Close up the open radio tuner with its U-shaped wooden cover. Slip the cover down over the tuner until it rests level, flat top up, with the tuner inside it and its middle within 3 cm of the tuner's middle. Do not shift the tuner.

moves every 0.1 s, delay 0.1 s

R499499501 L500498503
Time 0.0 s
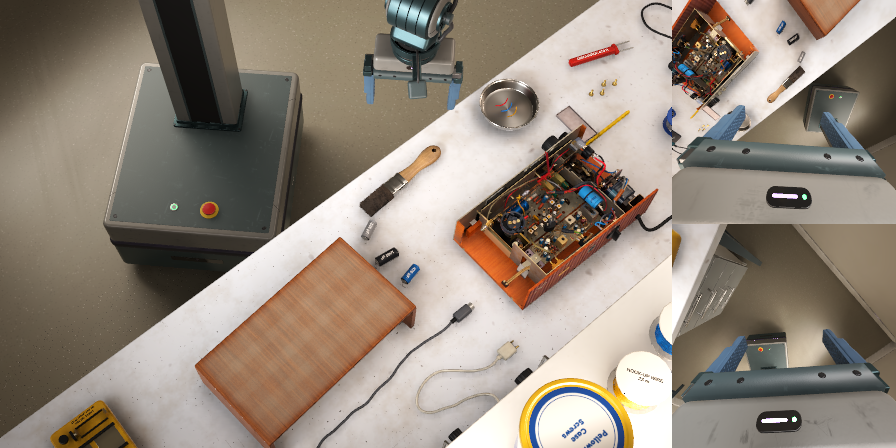C564 R320813393500600500401500510110e328787478 L518793447500600500401500510110e557723528

R499502501 L500501503e500504501
R499508501e500508499 L500508503e500510500
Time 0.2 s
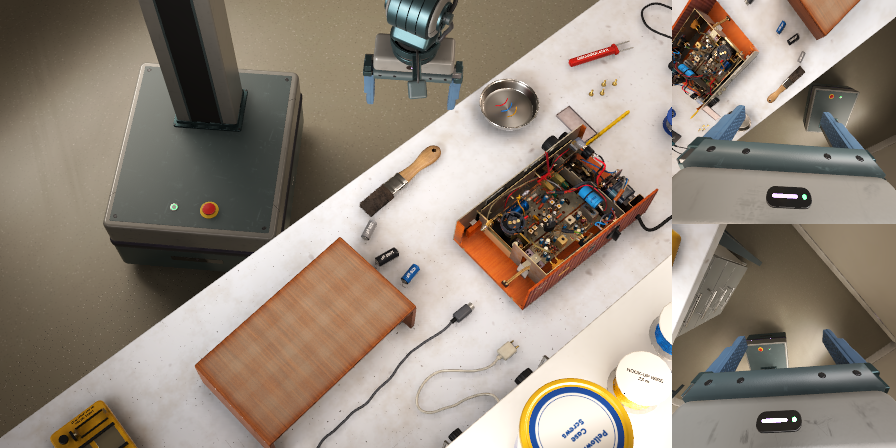C564 R320813393500600500401500510110e328787478 L518793447500600500401500510110e557723528

R500518502e500517499 L500517503e500518500
R500525501e500523500 L500525503e500530501
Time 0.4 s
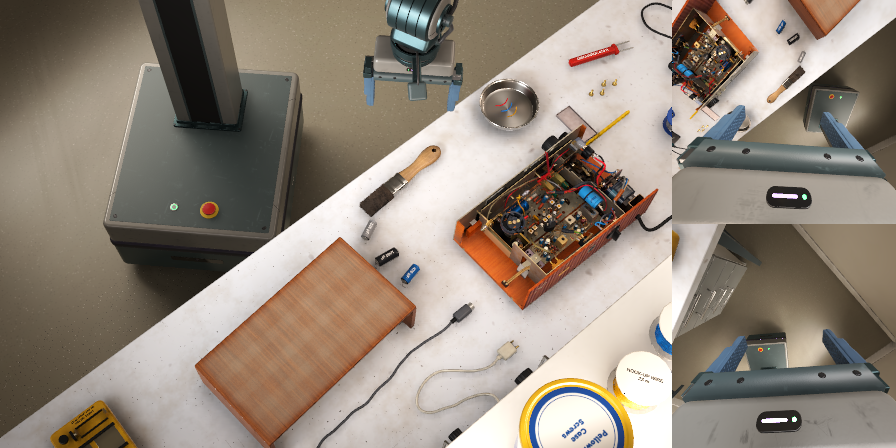C564 R319815393500600500401500510110e328789478 L518795448500600500401500510110e557724528

R500530501e500527500 L500529503e500537502
R499529501e500527499 L500528503e500535501
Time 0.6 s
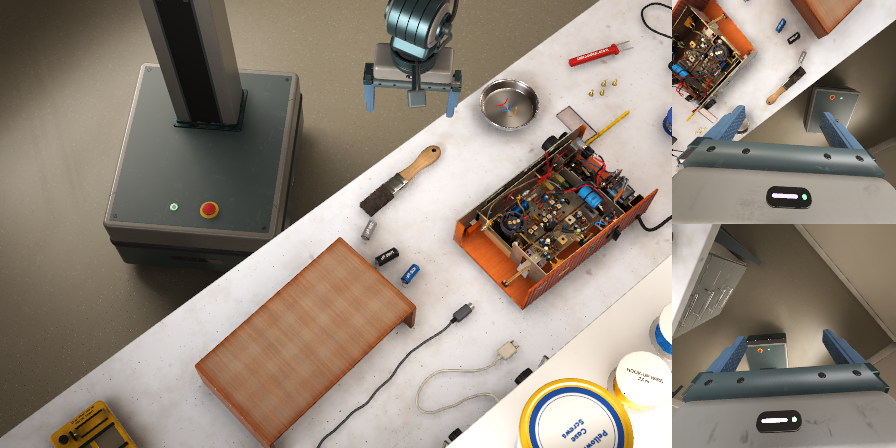C564 R320822393500600500401500510110e328795479 L518802448500600500401500510110e557732529

R499524501e500526498 L500523503e500524499
R499514502e500517498 L500513503
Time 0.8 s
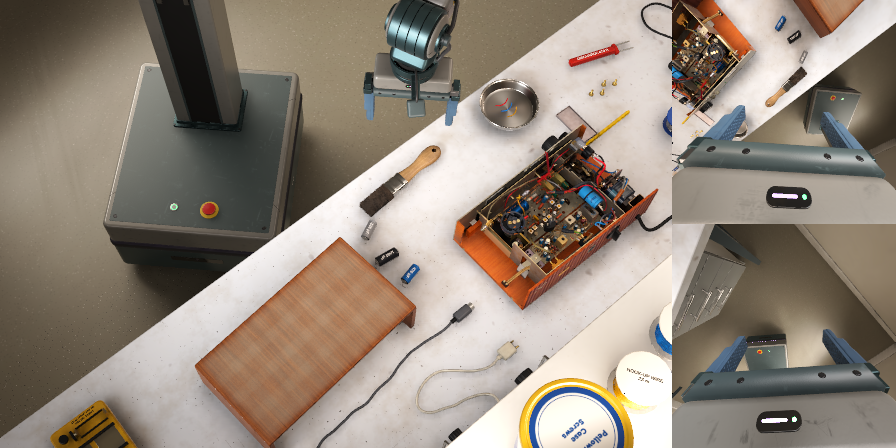C564 R320826393500600500401500510110e328798479 L518806448500600500401500510110e557735529

Le500506499
hold
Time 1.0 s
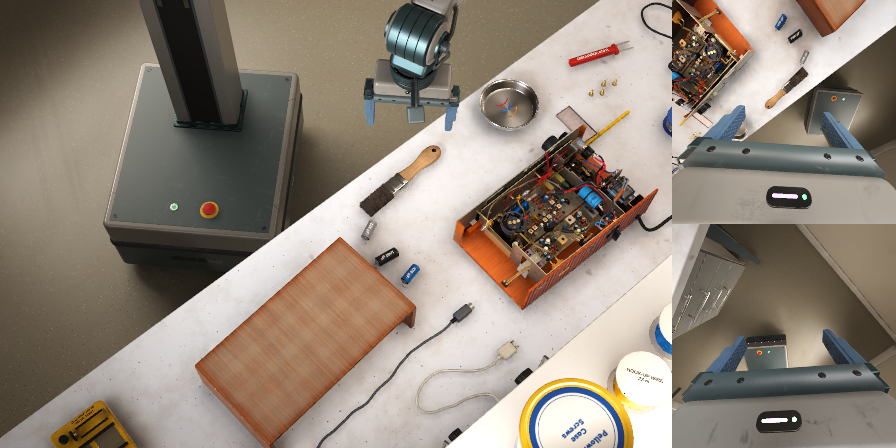C564 R320828393500600500401500510110e328803478 L518808447500600500401500510110e557739528

hold
hold
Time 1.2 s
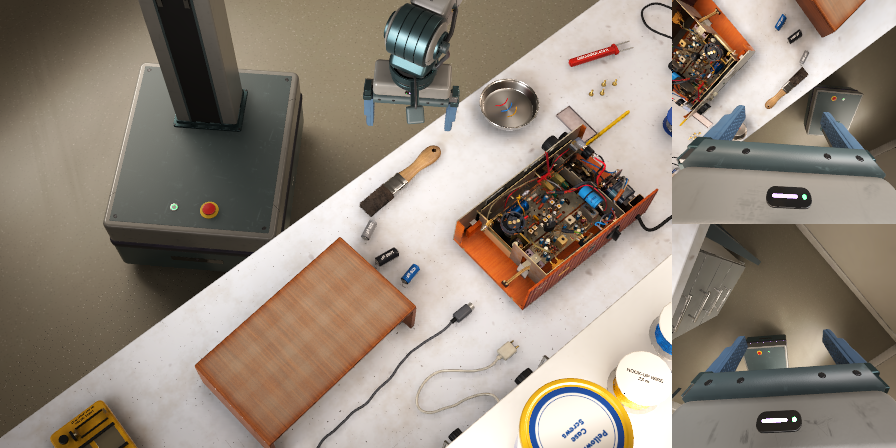C564 R320828393500600500401500510110e328803478 L518808447500600500401500510110e557738528

hold
L500499502499500500496
L498501500498499501500e500512501
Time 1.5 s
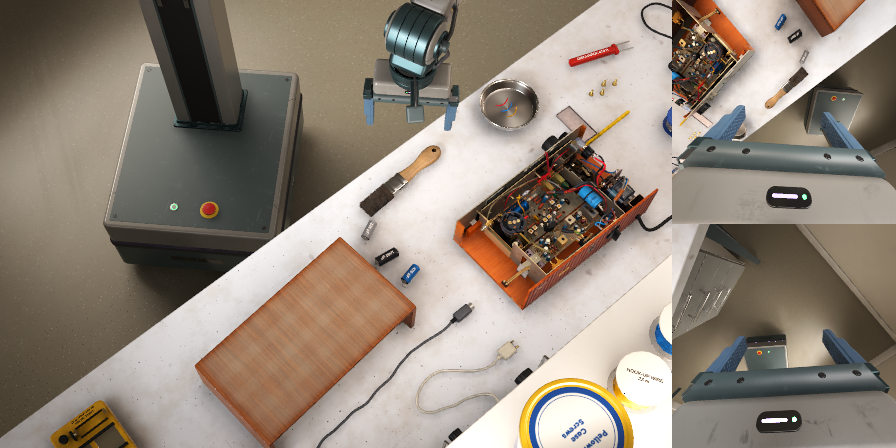C564 R320828393500600500401500510110e328803478 L518808448500600500401500510110e557738528

R499499501 L496503496496498502492e499526503
L492507490494495505500
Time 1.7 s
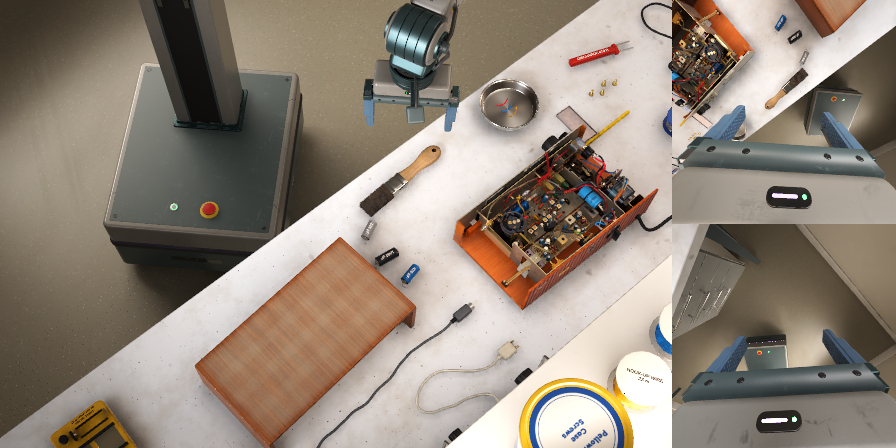C564 R320828393500600500401500510110e328803478 L518809447500600499400500510109e557738528

L489510483491493507496
L483514477490491508500
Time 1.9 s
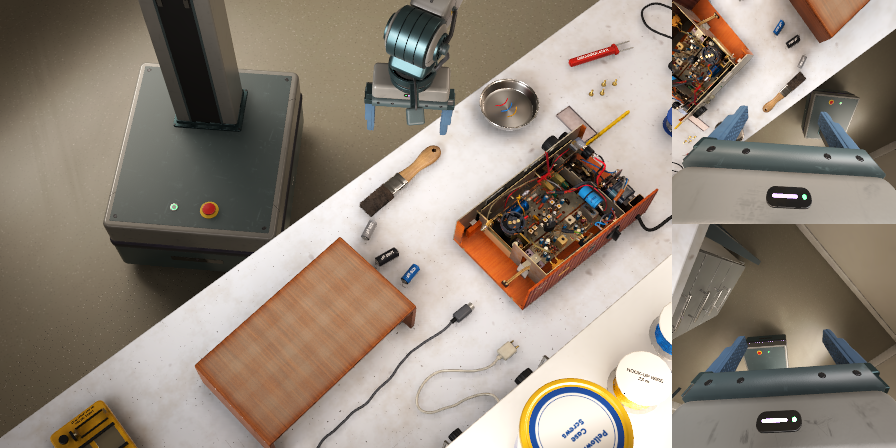C564 R320828393500600500401500510110e328802478 L517810445498600496400498508102e557744529

L479516472490489508496
L475517468491489509500
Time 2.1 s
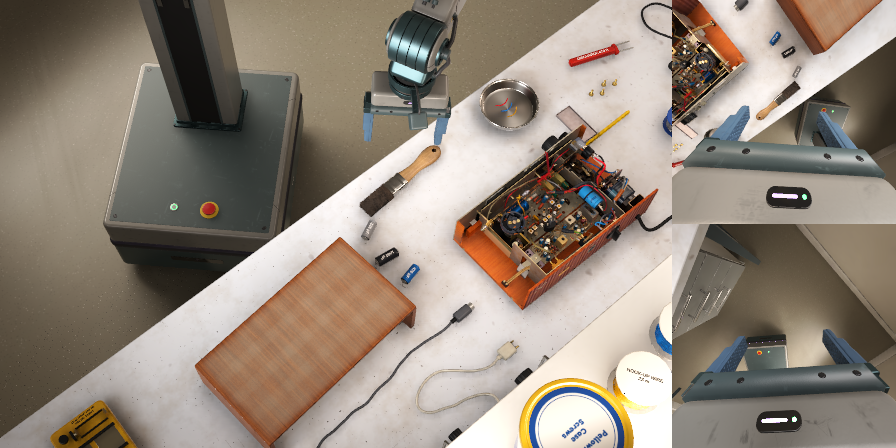C564 R320828393500600500401500510110e328802478 L515812441493599490400493503098e555755530

L473517465492488508496
L470517462493488508500
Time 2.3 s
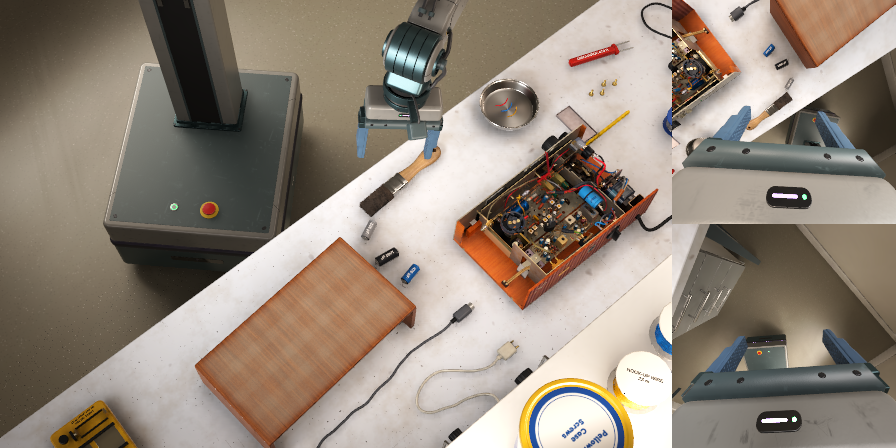C564 R320828393500600500401500510110e328802478 L511815436489598484401488496094e551771528

L467518460494487507496
L464517457495486507500
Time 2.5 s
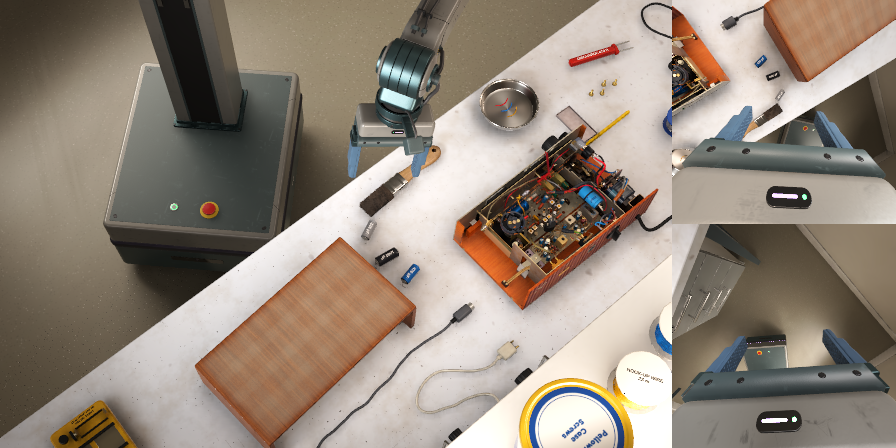C564 R320828393500600500401500510110e328802478 L507819429485597479402483490090e543785524

L461517455496486506497
L458516453498486505500
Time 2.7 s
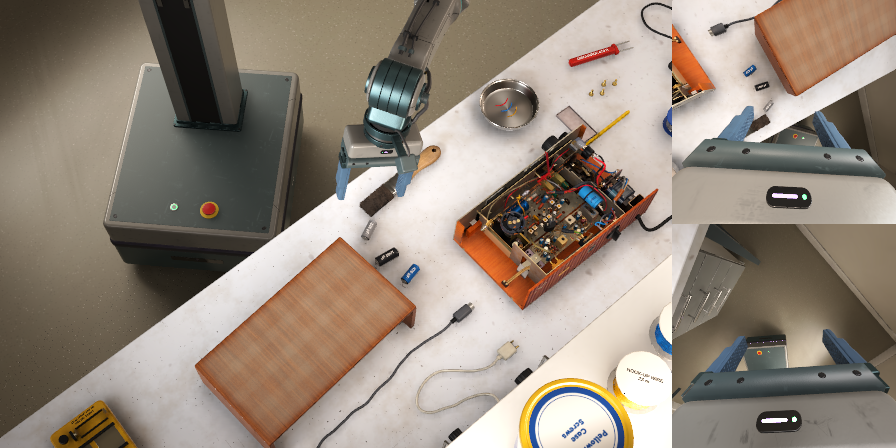C564 R320828393500600500401500510110e328802478 L501822421483595475404478483086e533797518

L455515452500486504496
L452513452501485503500
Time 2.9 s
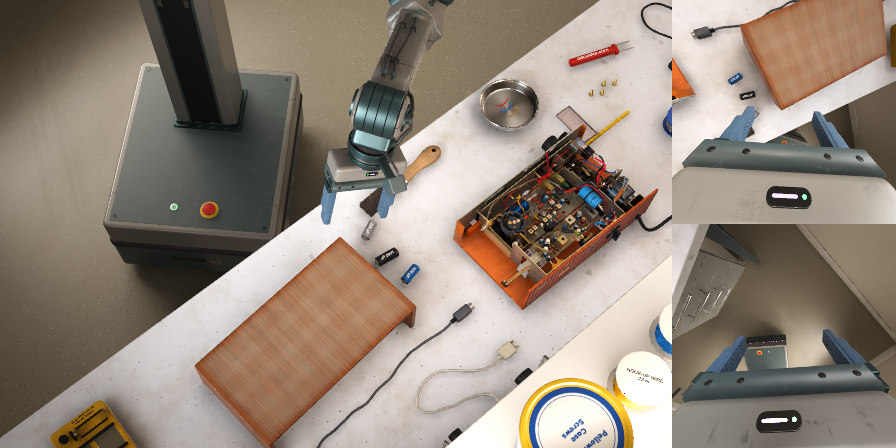C564 R320828393500600500401500510110e328802478 L494825413482594472407474475083e521807511

L450511453502485501496
L449509456503486500500
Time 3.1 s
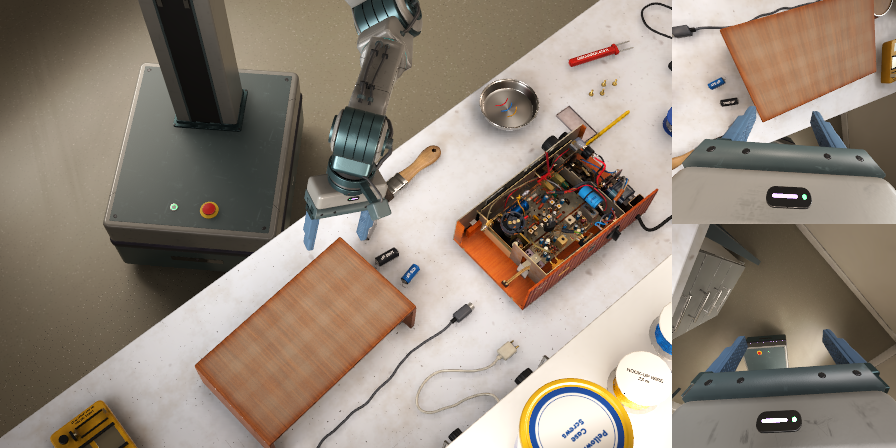C564 R320828393500600500401500510110e328803478 L487828403482594471410472467079e508813502

L448507458504487499496
L447506460505487498500
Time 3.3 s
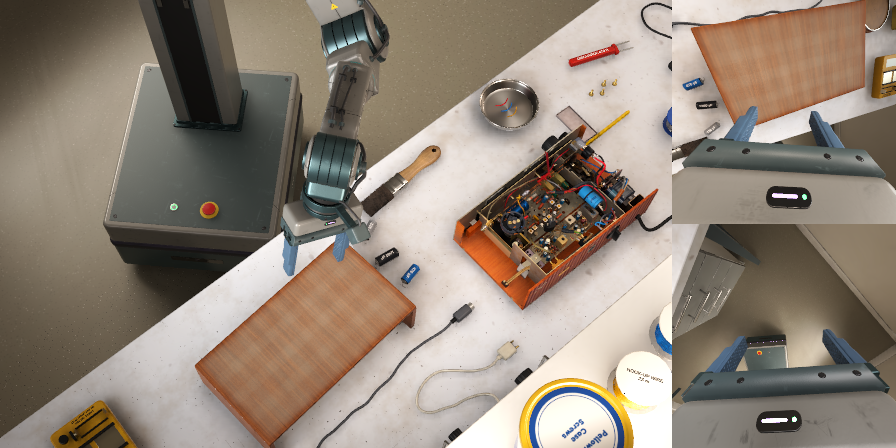C564 R320828393500600500401500510110e328803478 L478830395484594471413473458075e494816493

L446505462506487496496
L444505465506488494500
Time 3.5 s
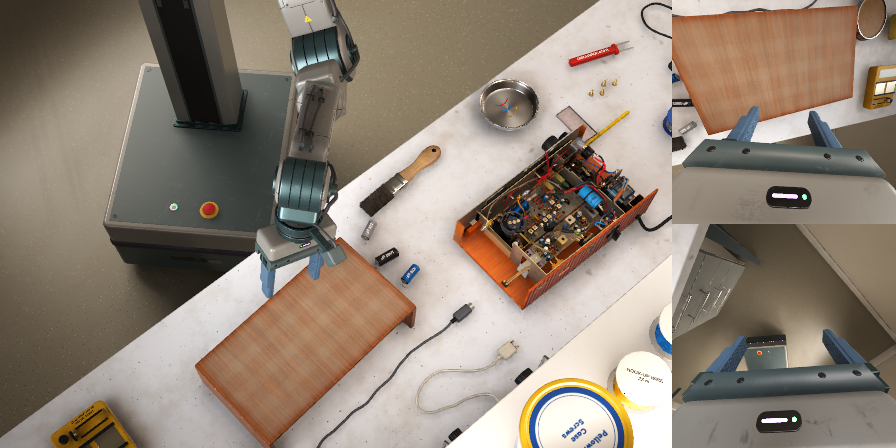C564 R320828393500600500401500510110e328803478 L469832387487595473417475451071e481816485

L443506468506489493496
L442507472506490491500
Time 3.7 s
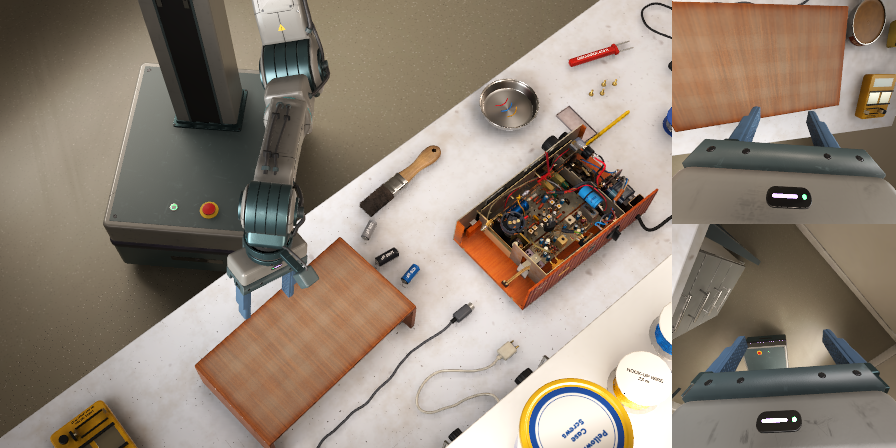C564 R320828393500600500401500510110e328803479 L460833380491597477420479444067e468813478

L444507476505491490496
L447508482504492490500
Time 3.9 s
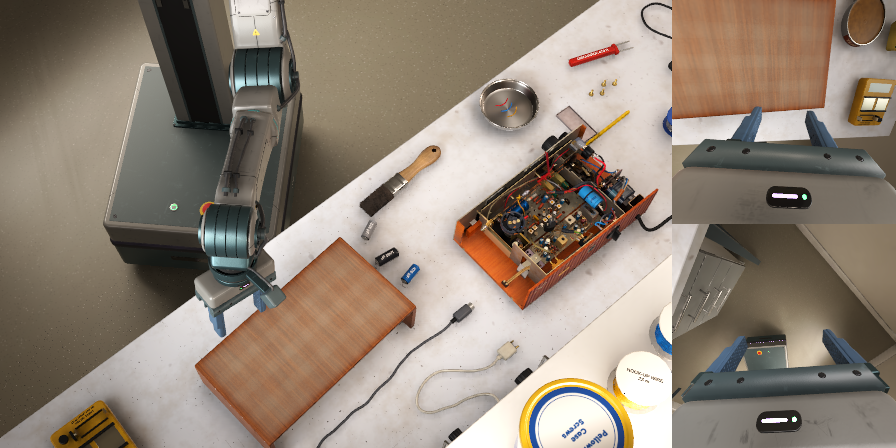C564 R319828393500600500401500510110e328803479 L447835373499598481424487437059e452806469

L453508487503494490496
L464507492502496492500
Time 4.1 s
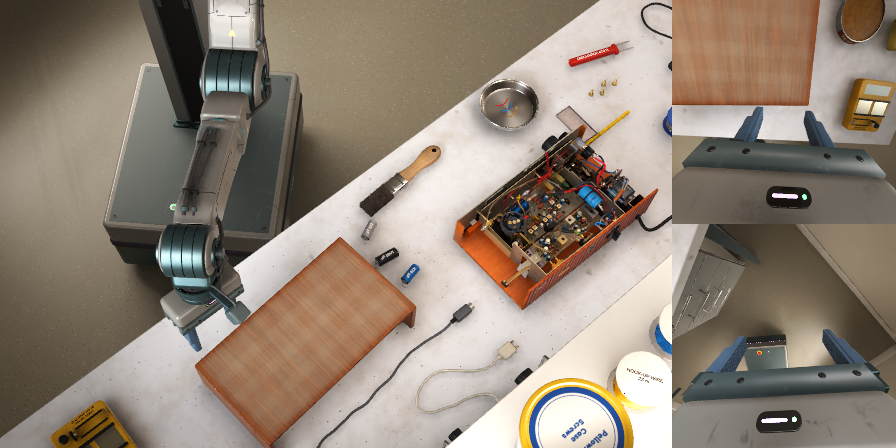C564 R319828393500600500401500510110e328803479 L440836370504599484426492434059e447804467

L476505496501498494500
L489502499
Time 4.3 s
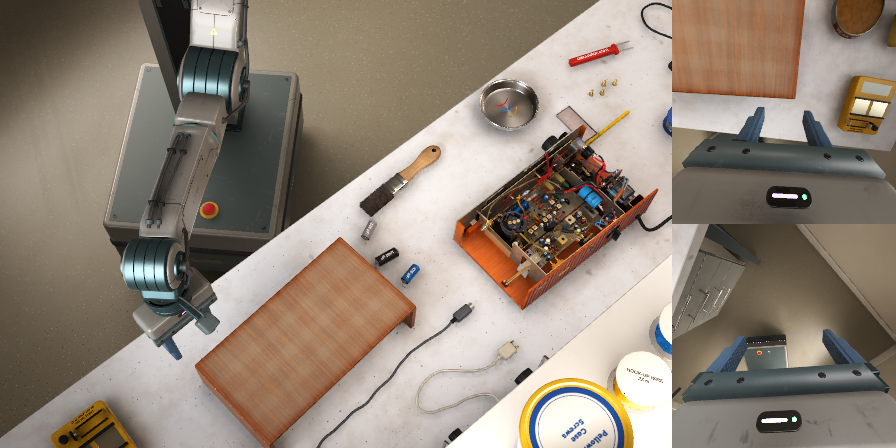C564 R319828393500600500401500510110e328803479 L432838368510598486427498432055e440800465

L496500501500499499500
hold
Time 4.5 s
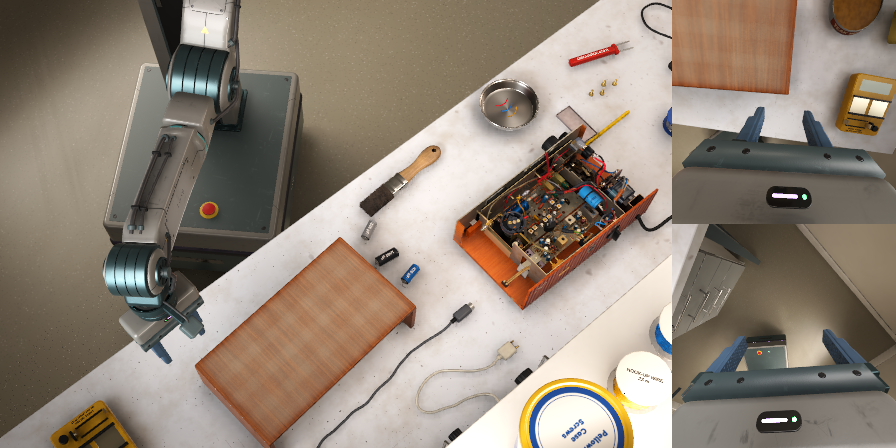C564 R319828393500600500401500510110e328803479 L429838368513598487428500431055e437798464

hold
hold
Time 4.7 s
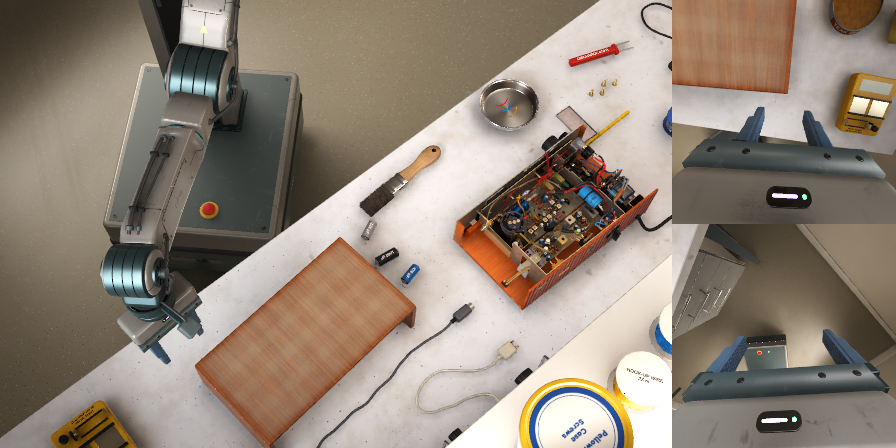C564 R319828393500600500401500510110e328803479 L429838368513598487428500430055e437798464

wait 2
L501498502
L502498502
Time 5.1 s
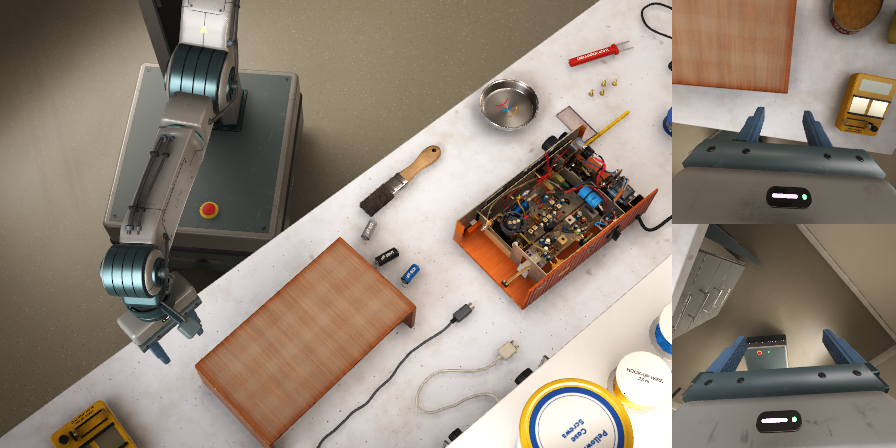C564 R319828393500600500401500510110e328803479 L429838368513598487428500430055e437798464

hold
hold
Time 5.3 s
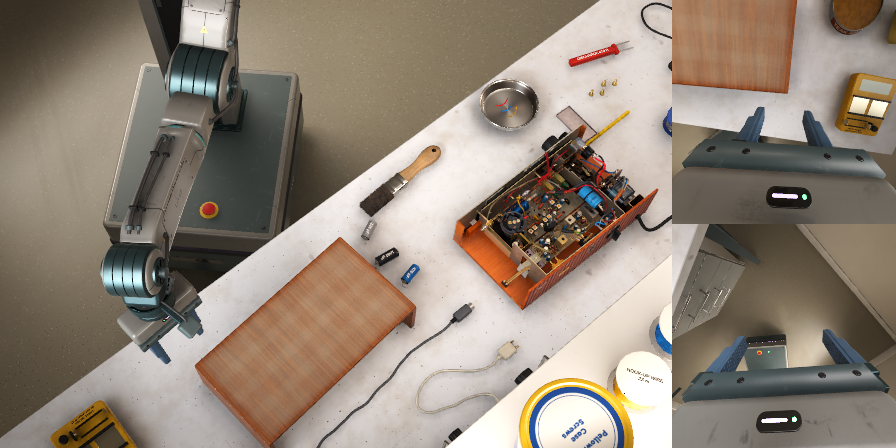C564 R319828393500600500401500510110e328803479 L429838368513598487428500430055e437798464

hold
L501505500500500500483
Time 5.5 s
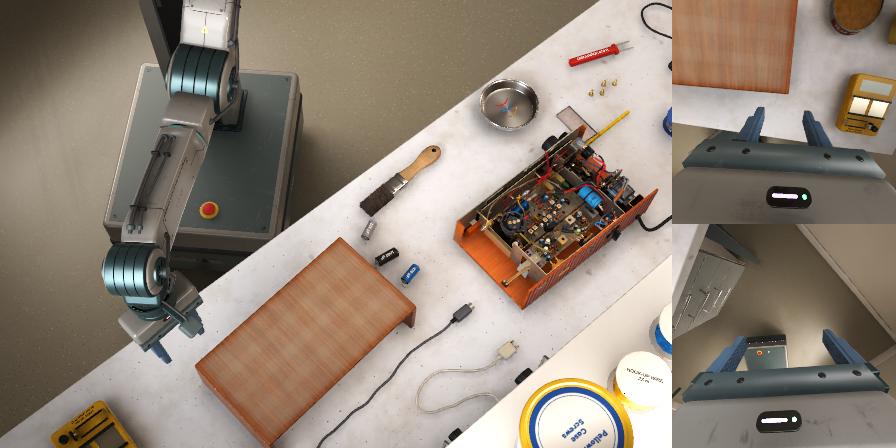C564 R319828393500600500401500510110e328803479 L430838368513598487428500430055e437798464

L502513498
L505528496497500497500
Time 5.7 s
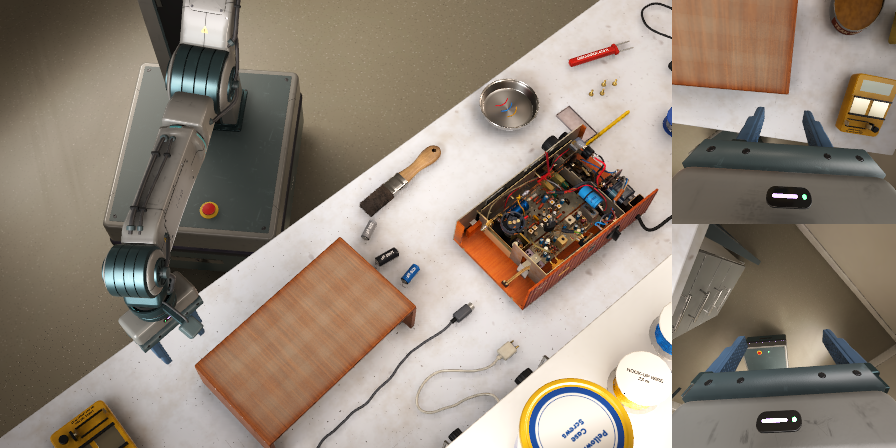C564 R319828393500600500401500510110e328803479 L430839368513598487428500430055e437798464

L507540494495500495500
L509547492492501493500
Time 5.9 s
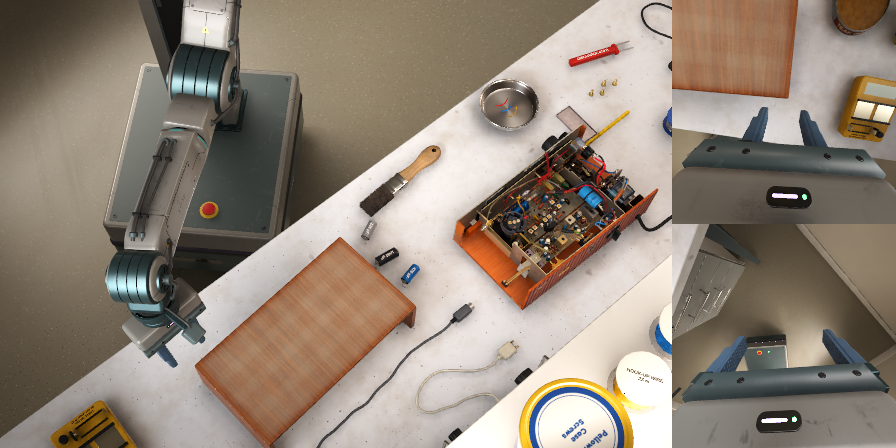C564 R319828393500600500401500510110e328803479 L431847366516598484428500430038e438799465

L510544489492501493500
L511537489492500493500
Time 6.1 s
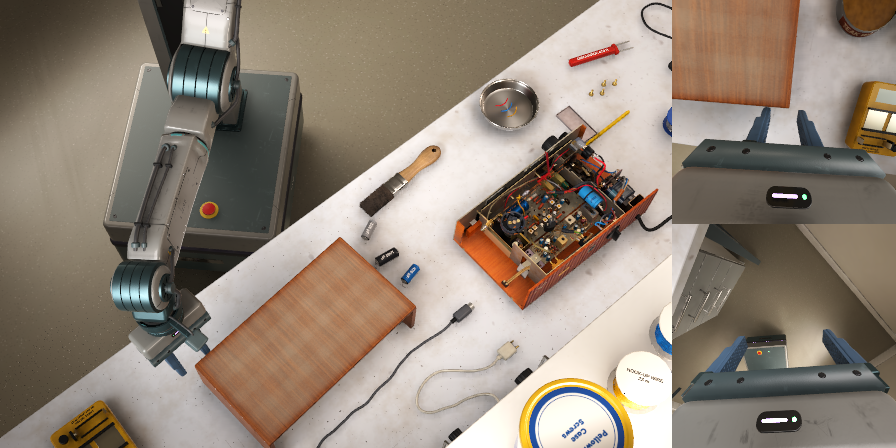C564 R319828393500600500401500510110e328803479 L432853365519596481428501431038e438799465

L511528489494500495500
L510520491495500496500
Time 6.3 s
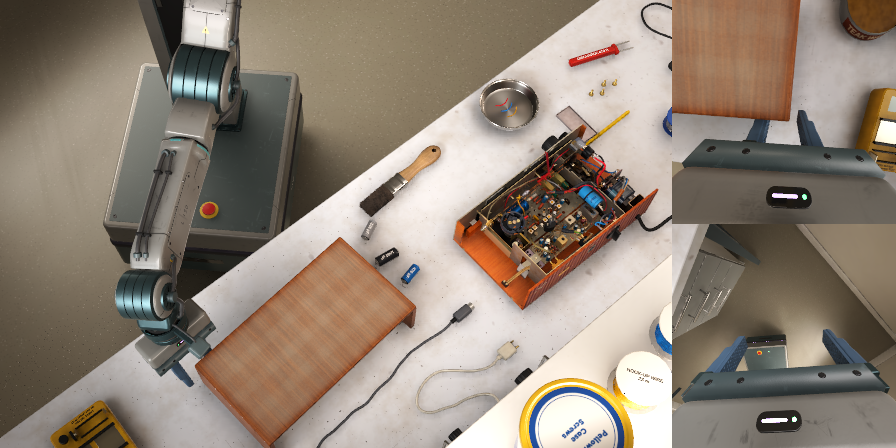C564 R319828393500600500401500510110e328803479 L434860363523595477428501430038e438799465

L509513493496500497500
L505507497
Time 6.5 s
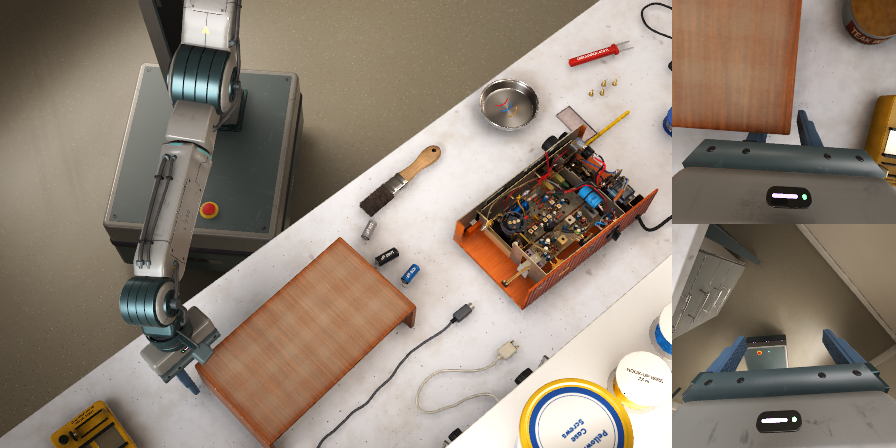C564 R319828393500600500401500510110e328803479 L436864360526593474428501430038e438797463

hold
hold
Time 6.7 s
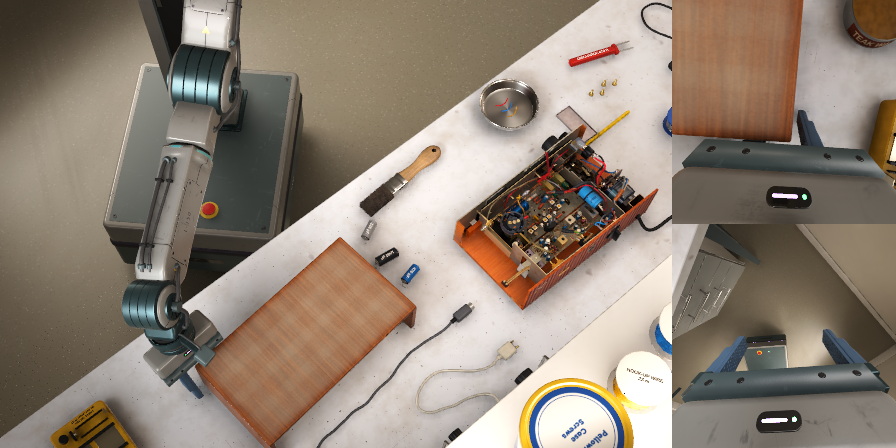C564 R319828393500600500401500510110e328803479 L437865360526593474428501430038e438797463

L501498502500500500462
hold
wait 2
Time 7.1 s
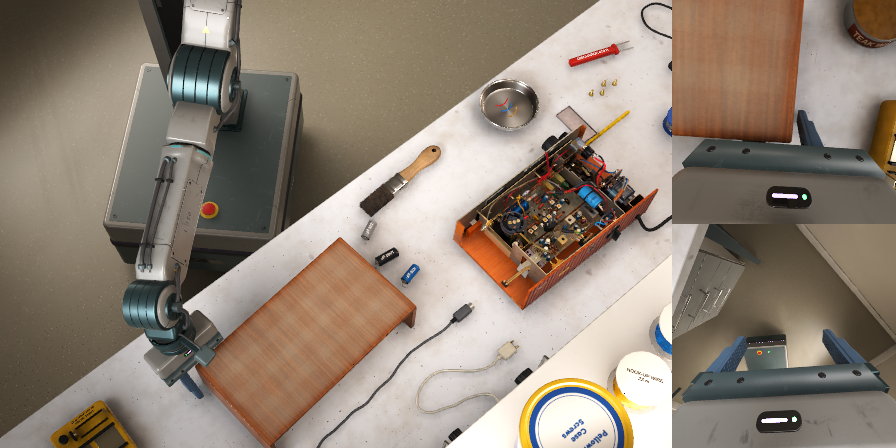C564 R319828393500600500401500510110e328803479 L437865360526593474428501430038e438796463

hold
hold
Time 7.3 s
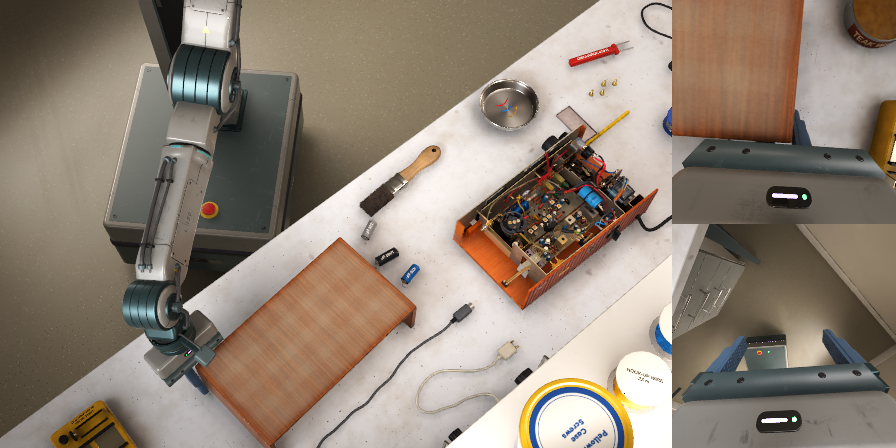C564 R319828393500600500401500510110e328803479 L437865360526593473428501430008e438796463

hold
hold
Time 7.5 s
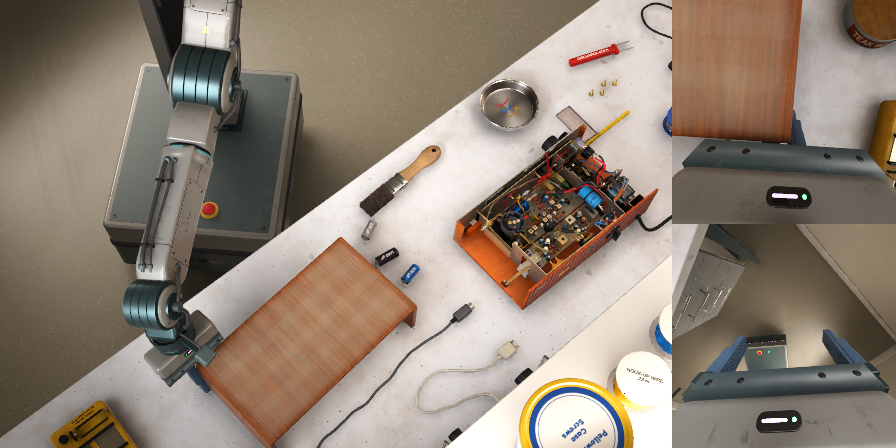C564 R319828393500600500401500510110e328803479 L437865360526593473428500430008e438797463

L501497502
L501495502
L501490502
L501482502
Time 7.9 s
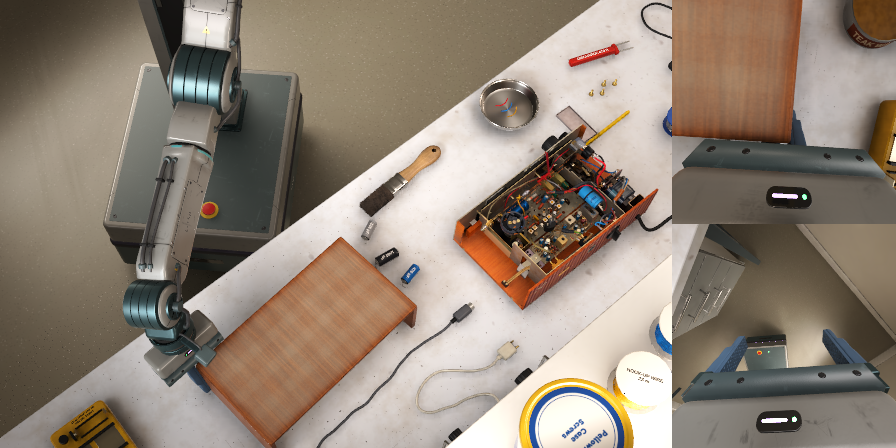C564 R319828393500600500401500510110e328803479 L437865360526593473428500430008e438797463

L501472502500500498500
L503462503500500496500
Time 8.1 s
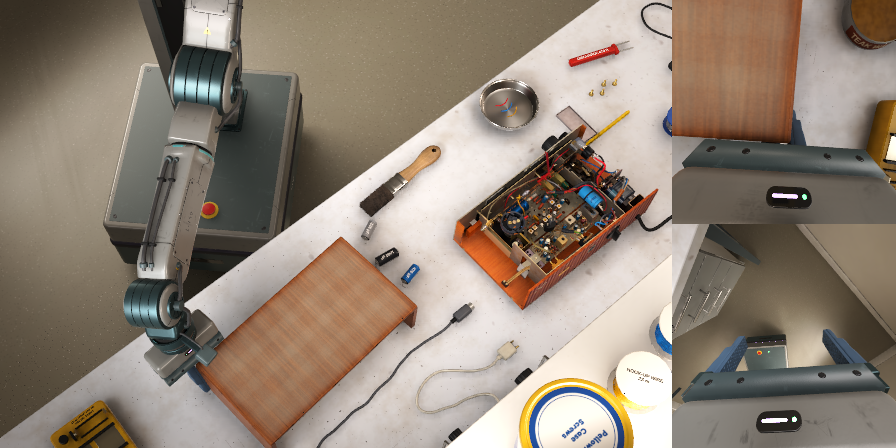C564 R319829393500600500401500510110e328803479 L437864360524593473428499430008e439798464

L504453505501500494500
L510451508501501494500
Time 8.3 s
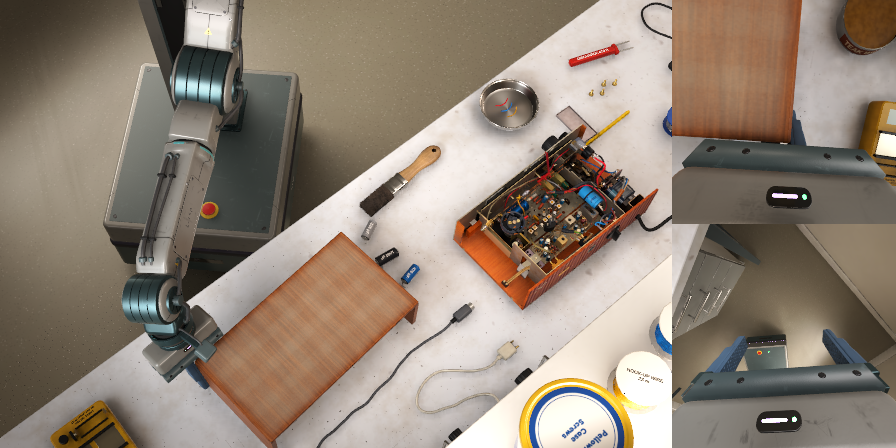C564 R320828393500600500401500510110e328803479 L437858360525593473428499430008e439799465

L515453511501501494500
L519463513
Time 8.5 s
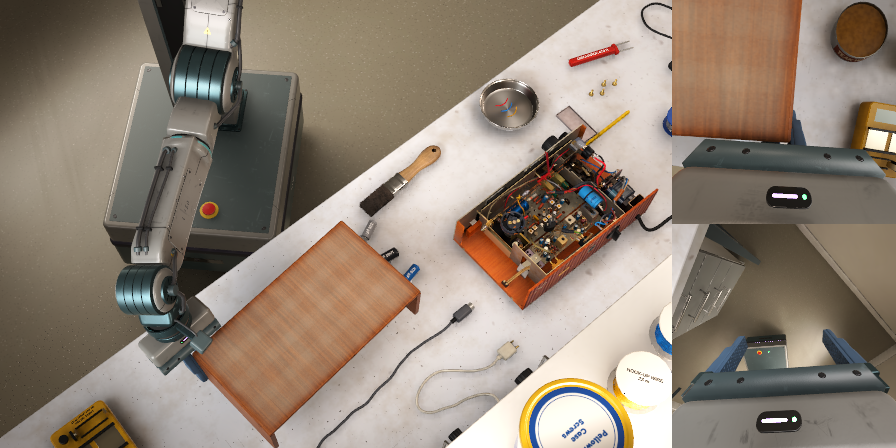C564 R319828393500600500401500510110e328803479 L438850361527592473428501430008e438800466

L519472513501500496500
L516481511
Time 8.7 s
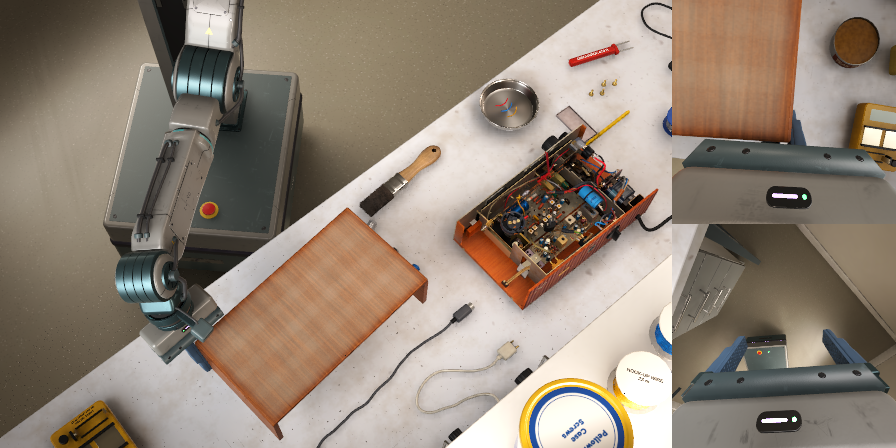C564 R319828393500600500401500510110e328803479 L441843363529592473428503431008e439802467

L512487508
hold
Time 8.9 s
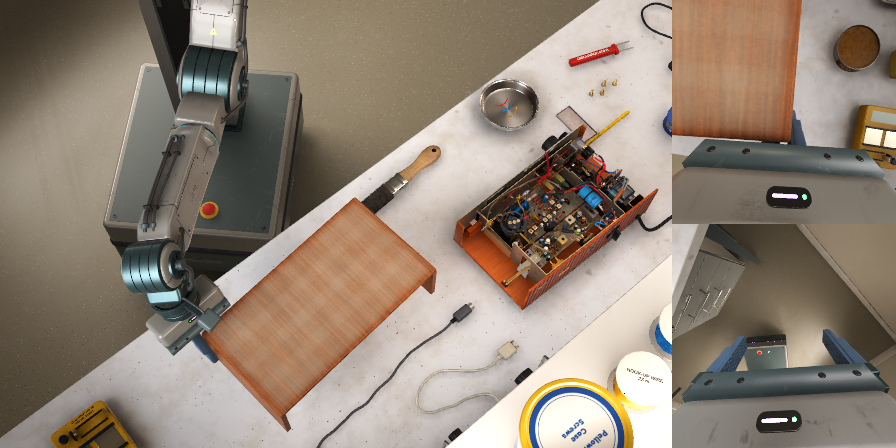C564 R319828393500600500401500510110e328803479 L444840365529592474428503431008e440804468

L502495503
hold
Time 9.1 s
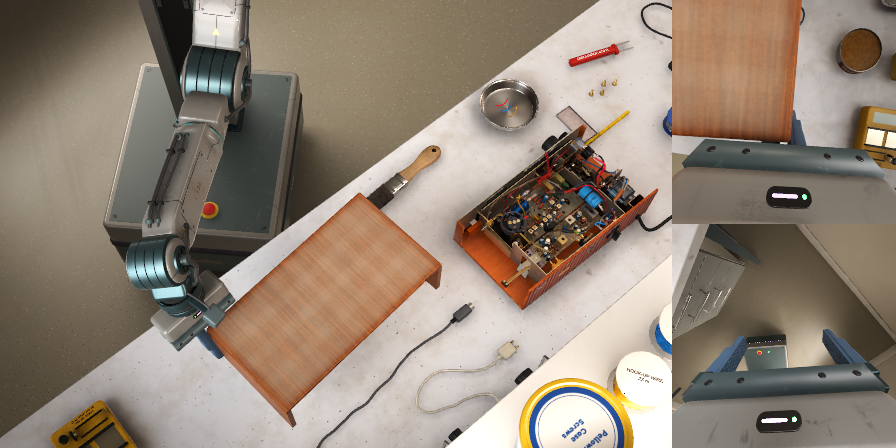C564 R320828393500600500401500510110e328803479 L445839365529592474428503431008e441805469

L500496502501500496500
hold
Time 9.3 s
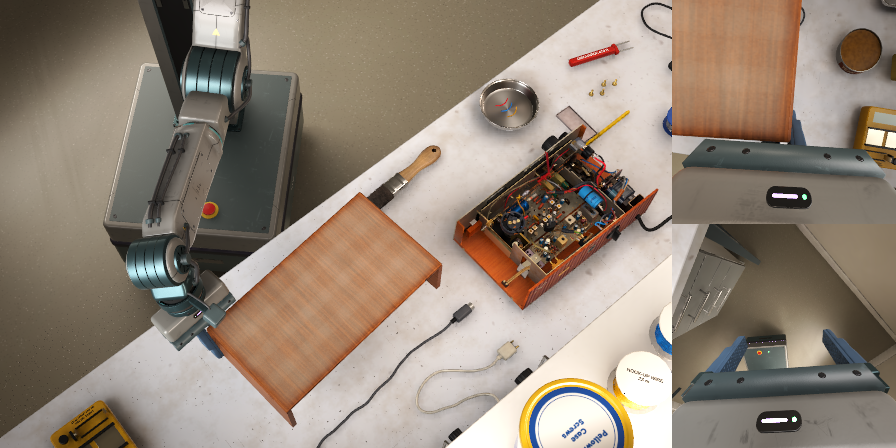C564 R319828393500600500401500510110e328803479 L445839365530592474428504431008e441805469

hold
L501497502500500496500
